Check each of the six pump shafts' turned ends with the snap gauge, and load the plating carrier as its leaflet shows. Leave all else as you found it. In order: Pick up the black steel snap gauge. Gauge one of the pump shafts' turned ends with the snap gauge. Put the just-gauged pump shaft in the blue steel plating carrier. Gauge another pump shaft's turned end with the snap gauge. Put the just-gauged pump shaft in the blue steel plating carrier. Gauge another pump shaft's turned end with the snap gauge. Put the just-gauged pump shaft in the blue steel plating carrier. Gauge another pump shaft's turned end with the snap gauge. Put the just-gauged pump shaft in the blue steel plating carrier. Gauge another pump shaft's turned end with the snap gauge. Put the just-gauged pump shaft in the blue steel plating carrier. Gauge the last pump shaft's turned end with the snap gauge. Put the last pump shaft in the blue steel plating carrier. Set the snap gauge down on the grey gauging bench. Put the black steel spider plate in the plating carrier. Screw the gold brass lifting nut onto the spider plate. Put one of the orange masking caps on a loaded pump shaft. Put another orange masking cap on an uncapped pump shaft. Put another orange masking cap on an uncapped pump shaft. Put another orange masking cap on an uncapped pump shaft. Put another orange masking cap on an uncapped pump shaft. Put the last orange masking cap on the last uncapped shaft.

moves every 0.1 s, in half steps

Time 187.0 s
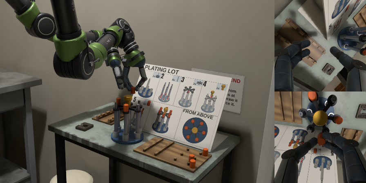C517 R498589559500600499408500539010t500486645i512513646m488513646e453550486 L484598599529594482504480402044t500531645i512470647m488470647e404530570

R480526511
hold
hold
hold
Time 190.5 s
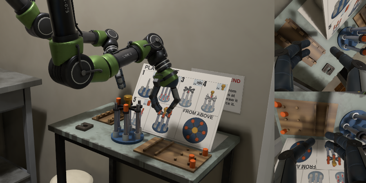C517 R529601523498600500411498546022t500480645i512519647m488519646e453553471 L485598598529594482504480402044t500531645i512470647m488470647e404530570

R597588378500508496500
R595590382500508496500
R586588389500508496500
R578582401500508496500
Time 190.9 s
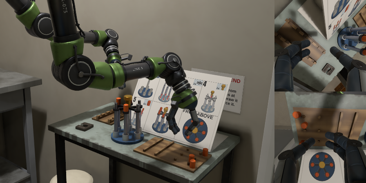C517 R544615505498600500413499549022t500480645i512519647m488519646e455553469 L485598598529594482504480402044t500531645i512470647m488470647e404530570

R559566422500508496500
R542548444
R525528467
R511514482
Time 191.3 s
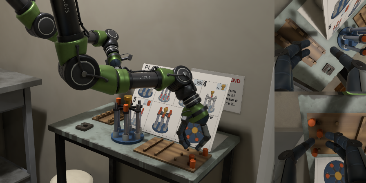C517 R551623496499600501415499552022t500480645i512519647m488519646e458552469 L485598598529594482504480402044t500531645i512470647m488470647e404530570

hold
hold
hold
R498510500
R498522502498500500500
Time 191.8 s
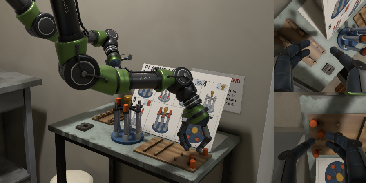C517 R551624496500600500415500552022t500480645i512519647m488519646e459552469 L485598598529594482504480402044t500531645i512470647m488470647e404530570

R498530502
R498534502
R498532500
R498530500t500504500i500496500m500496500
